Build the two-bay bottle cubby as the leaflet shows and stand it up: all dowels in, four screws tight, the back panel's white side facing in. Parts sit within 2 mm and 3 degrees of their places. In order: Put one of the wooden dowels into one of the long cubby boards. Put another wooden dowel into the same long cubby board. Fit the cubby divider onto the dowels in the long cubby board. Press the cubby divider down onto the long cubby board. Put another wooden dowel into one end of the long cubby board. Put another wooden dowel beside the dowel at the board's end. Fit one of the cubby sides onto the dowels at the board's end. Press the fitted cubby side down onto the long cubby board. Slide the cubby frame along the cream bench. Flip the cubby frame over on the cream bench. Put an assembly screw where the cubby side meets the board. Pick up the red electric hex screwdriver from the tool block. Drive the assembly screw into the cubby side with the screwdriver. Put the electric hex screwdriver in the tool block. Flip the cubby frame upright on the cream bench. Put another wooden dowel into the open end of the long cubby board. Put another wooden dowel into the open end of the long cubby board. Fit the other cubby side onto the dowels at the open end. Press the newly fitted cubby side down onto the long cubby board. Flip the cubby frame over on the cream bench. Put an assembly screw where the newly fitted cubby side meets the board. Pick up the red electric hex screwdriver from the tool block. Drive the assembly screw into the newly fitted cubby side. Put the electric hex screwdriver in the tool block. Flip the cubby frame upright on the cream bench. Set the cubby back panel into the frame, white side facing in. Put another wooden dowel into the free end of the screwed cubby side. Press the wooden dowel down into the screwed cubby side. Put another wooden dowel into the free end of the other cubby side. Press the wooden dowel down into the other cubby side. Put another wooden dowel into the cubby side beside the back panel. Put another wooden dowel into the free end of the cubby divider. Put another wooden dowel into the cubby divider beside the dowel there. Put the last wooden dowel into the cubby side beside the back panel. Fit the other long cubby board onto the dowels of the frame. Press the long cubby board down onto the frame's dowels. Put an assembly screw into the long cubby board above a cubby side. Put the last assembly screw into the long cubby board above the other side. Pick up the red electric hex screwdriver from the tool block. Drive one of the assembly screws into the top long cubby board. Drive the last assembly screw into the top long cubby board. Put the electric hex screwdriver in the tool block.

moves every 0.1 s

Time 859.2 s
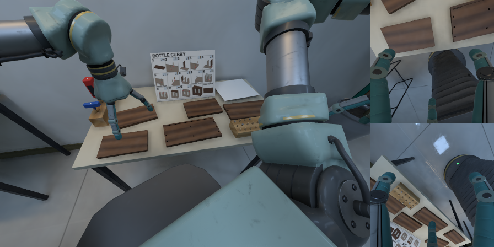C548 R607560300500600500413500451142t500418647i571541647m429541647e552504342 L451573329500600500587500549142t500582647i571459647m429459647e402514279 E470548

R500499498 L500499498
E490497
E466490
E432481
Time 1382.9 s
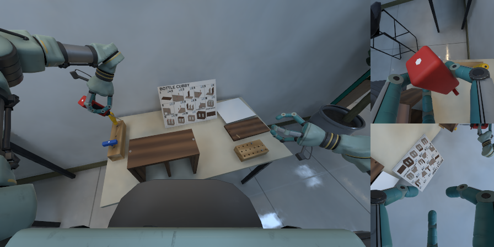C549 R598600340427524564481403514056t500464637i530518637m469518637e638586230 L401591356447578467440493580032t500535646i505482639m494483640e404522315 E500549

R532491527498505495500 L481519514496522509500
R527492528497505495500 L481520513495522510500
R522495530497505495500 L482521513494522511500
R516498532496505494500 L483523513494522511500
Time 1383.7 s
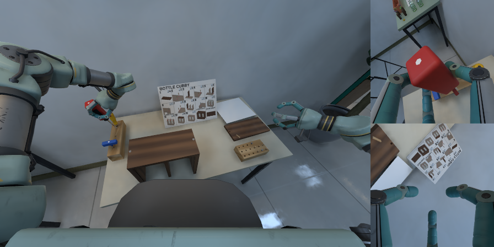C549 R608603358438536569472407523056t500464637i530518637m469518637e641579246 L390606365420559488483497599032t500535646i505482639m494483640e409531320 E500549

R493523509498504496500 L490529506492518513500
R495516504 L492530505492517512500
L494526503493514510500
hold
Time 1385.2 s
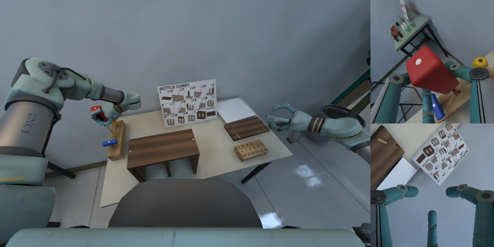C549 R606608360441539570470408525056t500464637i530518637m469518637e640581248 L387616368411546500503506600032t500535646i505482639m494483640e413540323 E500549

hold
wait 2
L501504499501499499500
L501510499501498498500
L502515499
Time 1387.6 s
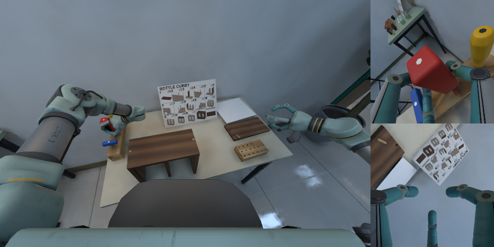C549 R606608360441539570470408525056t500464637i530518637m469518637e640581248 L388638368412547499502506600036t500538647i506481639m492482641e417558325 E500549

Lt500503500i504499501m497498500
Lt500512499i523493505m480494504
L499499499t500519499i536490506m469492505
Lt500514500i531493505m470493505
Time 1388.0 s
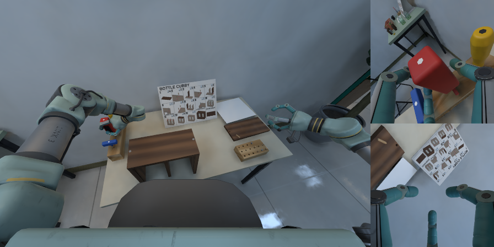C549 R606608361441539570470408525056t500464637i530518637m469518637e639581248 L387637368412547499502505600062t500549646i525476644m476477644e417558325 E500549

Lt500505500i519498502m480496502
Lt500497501i508501501m490499501
Lt500496500m495500500
Li502500500
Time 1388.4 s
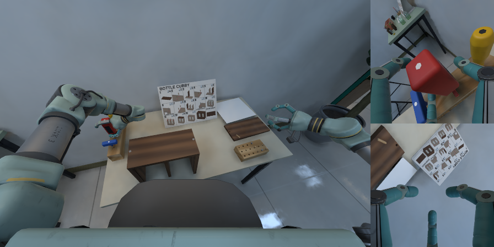C549 R606608361441539570470408525056t500464637i530518637m469518637e639581248 L387637368412547499502505600087t500553647i544474647m456474647e417558325 E500549

Li501500500
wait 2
L507495499
L515490499
L525483499
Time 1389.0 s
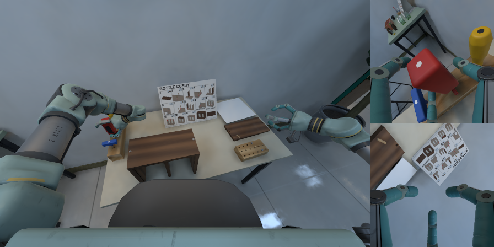C549 R606608361441539570470408525056t500464637i530518637m469518637e640581248 L389637368412547499502505600087t500552647i544474647m455474646e418558325 E500549

L531480499
L530480499
L526483500
R499498498 L515488500
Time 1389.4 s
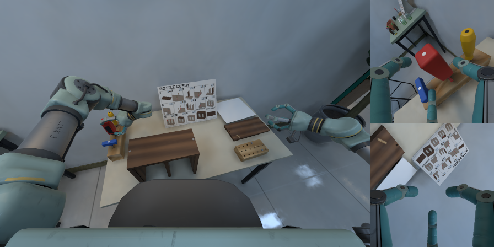C549 R606608361441539570470408525056t500464637i530518637m469518637e639581248 L398631368412547499502505600087t500552647i545474647m455474646e422553327 E500549

L508494499
hold
hold
hold
Ri501500500m499500500
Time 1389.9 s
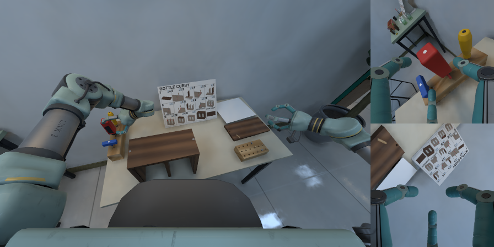C549 R606608360441539570470408525056t500464637i530518637m469518637e639581248 L401630368412547499502505600087t500552647i545474647m455474646e424552327 E500549

Rt500490504i510505504m491505504
Rt500465506i531517507m469517507
Rt500442497i547527501m453527501
Rt500442487i551529490m449529490
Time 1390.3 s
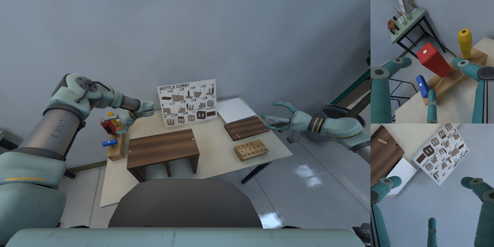C549 R606608360441539570470408525141t500419641i566538644m433538644e639581248 L401630368412547499502505600087t500552647i545474647m455474646e424552327 E500549

Ri538522484m462522484
Rt500482489
hold
hold
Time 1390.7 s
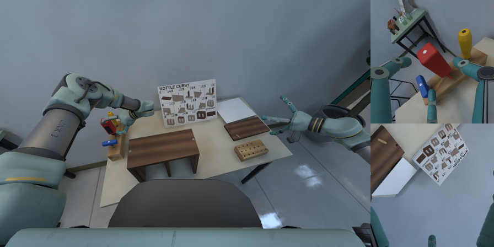C549 R606608360441539570470408525142t500391627i595555629m405555629e639581248 L401630368412547499502505600087t500552647i545474647m455474646e424552327 E500549

R492500493498495497500t500504504i496498503m503498502 L506487497500499500500t500504500i504498500m496498500
R484503488497491494500t500505504i495497504m505498503 L513474496500498499500t500513500i511494500m489494500
R474505485496487492500m504498503 L521460493500497498500t500520500i518490500m482490500
R468507485496486492500t500505504i496497503m505497503 L524453489501495498500t500525500i522488500m478488500
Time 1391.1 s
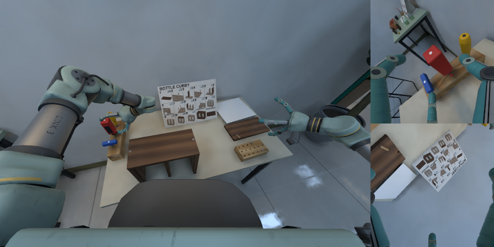C549 R601610357437545564462411525142t500396631i590552633m409553632e640579249 L405622367412548497500505600118t500568647i558467647m442466647e425547327 E500549

R465509487496486493500t500509506i491495507m509495507 L525453484501492497500t500526495i523487495m477487495
R462510489497487493500t500503502i498499501m502499501 L522457480501490496500t500524490i523487489m477487489
R461511490497487493500t500509505i488493507m512493507 L519463474501487495500t500521488i519489488m482489488
R460511490497487493500t500497499i502501498m498501498 L515467470501484495500e495477495
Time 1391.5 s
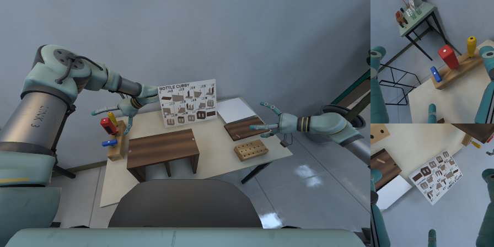C549 R590614354432552552452415522142t500404636i582547638m418548638e639579252 L412609361415552489489504599142t500597637i584452637m417452637e426535326 E500549

R460511491497487494500 L512472466501482495500t500508495
R459512491497487494500t500495497 L510477463501480495500t500502498
R459513491497487495500 L508481460501479495500t500499500
R458513491497487495500 L507484457501477495500
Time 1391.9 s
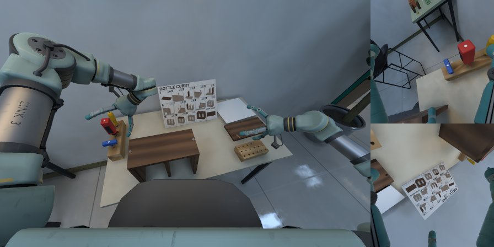C549 R577619351429558541444419518142t500399634i587550635m413550635e637582258 L416603349422557472469504595142t500601634i588450635m413450635e422529324 E500549

R458514491497488495500 L507486455501475496500
R458514491497488495500 L507488452500473497500
R459514491497487495500 L506490451499472498500
R460515491497487496500 L506490451499471498500
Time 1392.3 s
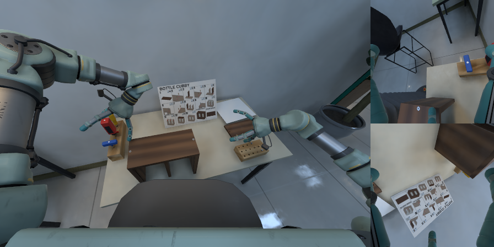C549 R564624349427562529438422512142t500399634i587550635m413550634e633586265 L419599334435559452444505583142t500601634i588450635m413450634e414526321 E500549

R460515491497487496500 L506492452499472499500
R461515490498488496500 L506492454498472500500
R461516490498488496500 L507493456497472501500
R461517490498487497500 L508492456496471501500
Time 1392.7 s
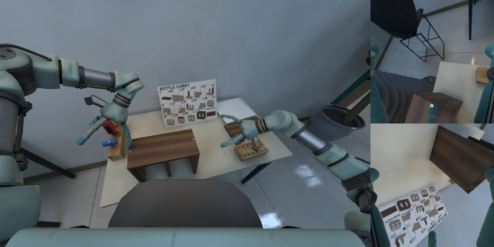C549 R552629346427566517434425506142t500399634i587550635m413550634e629590272 L421597319453558434422506562142t500601634i588450635m413450634e404529317 E500549

R462517490498487497500 L509492456495470502500
R463518490497487497500 L508492457495470503500
R464519489497488497500 L508492461494471504500
R464521488497488497500 L508492464493472505500e470522481
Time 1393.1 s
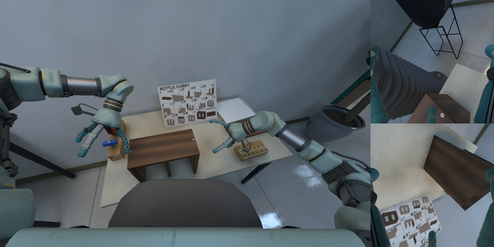C549 R541635343427568505431427499142t500399634i587550635m413550634e622594279 L425595306474554420406505534142t500601634i588450635m413450634e392535311 E500549

R465522487498488498500 L509491466492472505500e472521480
R467523487498488498500 L510491466491471506500e472521478
R470525487498488498500 L510491468490472506500e472521476
R472526486498488498500 L510490472490473507500
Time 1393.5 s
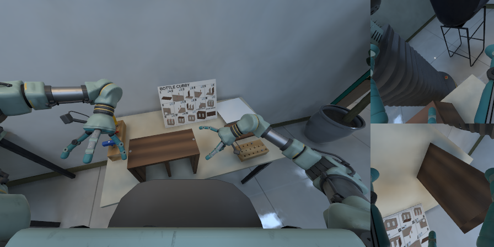C549 R531643339429570494431429491142t500399634i587550635m413550634e616598285 L429592296497545411400501503142t500601634i588450635m413450634e382542303 E500549

R475528485498489499500 L509491475489474507500
R479526486498491499500 L509491477488474508500
R486519489 L509491480487473508500
L508491482486474508500
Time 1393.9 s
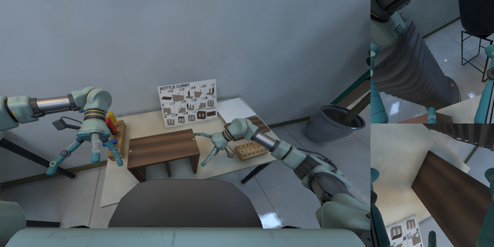C549 R525651335430570486431429486142t500399634i587550635m413550634e610602288 L432589289520534408403491476142t500601634i588450635m413450634e374549295 E500549

R498503496500499500500 L506492487489481505500
R500500498500499500500 L504495492
hold
hold
